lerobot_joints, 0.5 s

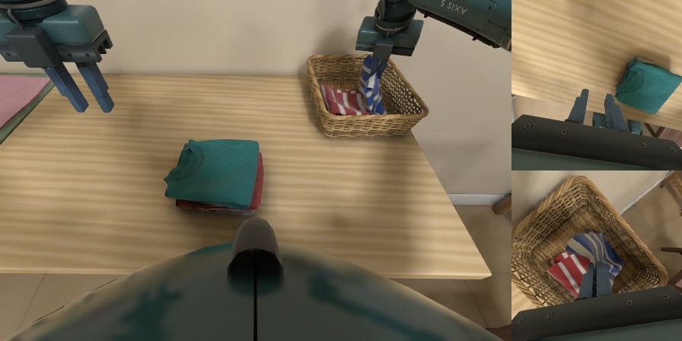R joints 95 31 -93 59 -105 85 -125, 651 -294 115, 24 -22 -94, -46 -89 9, 3. L joints 103 55 -81 110 -76 107 -123, 408 245 203, -1 2 -100, 1 -100 -2, 29. Torso joints 303. Base. Head 0 52. Camera 105 0 424, 62 0 -79, 0 -100 0
{"right_j1.pos": 94.7, "right_j2.pos": 30.6, "right_j3.pos": -92.8, "right_j4.pos": 58.6, "right_j5.pos": -104.7, "right_j6.pos": 85.4, "right_j7.pos": -125.3, "right_grip.pos": 3, "left_j1.pos": 102.9, "left_j2.pos": 55.1, "left_j3.pos": -80.9, "left_j4.pos": 109.6, "left_j5.pos": -76.0, "left_j6.pos": 107.0, "left_j7.pos": -122.5, "left_grip.pos": 26, "t1.pos": 303.5, "forward.pos": 0.0, "left.pos": 0.0, "turn_left.pos": 0.0, "pan.pos": -0.1, "tilt.pos": 51.9}

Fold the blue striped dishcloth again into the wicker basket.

{"right_j1.pos": 93.5, "right_j2.pos": 29.1, "right_j3.pos": -93.6, "right_j4.pos": 59.9, "right_j5.pos": -105.5, "right_j6.pos": 83.9, "right_j7.pos": -127.8, "right_grip.pos": 0, "left_j1.pos": 102.9, "left_j2.pos": 55.1, "left_j3.pos": -80.9, "left_j4.pos": 109.6, "left_j5.pos": -75.9, "left_j6.pos": 107.0, "left_j7.pos": -122.5, "left_grip.pos": 26, "t1.pos": 303.5, "forward.pos": 0.0, "left.pos": 0.0, "turn_left.pos": 0.0, "pan.pos": 0.0, "tilt.pos": 51.9}
